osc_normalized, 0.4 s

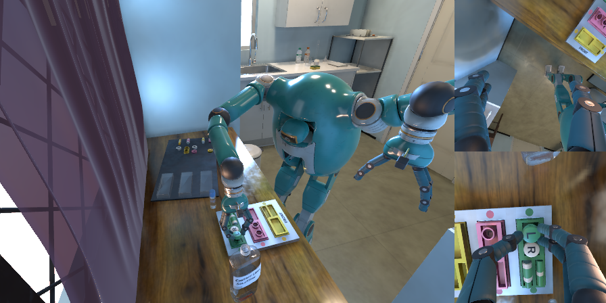R 583 87 57, 14 24 -96, 88 -47 0, 22, tips 0 -20 145, 12 19 147, -12 19 146. L 341 398 303, 0 0 -100, 0 -100 0, 126, tips 0 75 145, 12 -74 147, -12 -74 147. Base. Camera 935 433 689, -57 -63 -53, -73 68 -2

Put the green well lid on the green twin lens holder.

[0.002, 0.003, -0.049, -0.001, 0.000, -0.042, 0.88, 0.000, 0.000, 0.000, 0.000, 0.000, 0.000, 0.000, 0.000, 0.000, 0.000, 0.000, 0.000, 0.000, 0.000, 0.000, -1.00, 0.000, 0.000, 0.000, 0.000, 0.000, 0.000, 0.000, 0.000, 0.000, 0.000, 0.000, 0.000]
